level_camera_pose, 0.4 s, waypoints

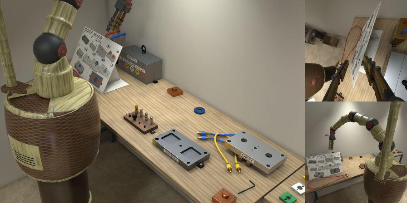R -221 715 1962, -46 88 -8, 46 32 83, 50. Base. Camera 1058, 1 53 85, 100 -2 0
R445679740454588492546532583050 B500500500

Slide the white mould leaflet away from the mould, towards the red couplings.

R434683766437578507567548557050
